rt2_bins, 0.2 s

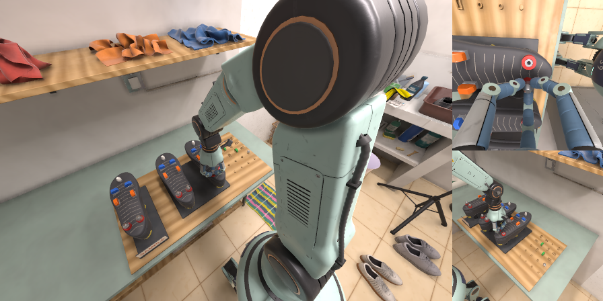R 356 -9 177, 0 0 -100, -89 46 0, 14, tips 0 -14 146, 13 6 146, -14 9 147. Base. Camera 35 163 714, 53 -40 -75, -60 -80 0

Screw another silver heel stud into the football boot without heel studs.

0 128 128 128 128 128 50 255 128 128 128 127 128 127 129 126 126 128 128 128
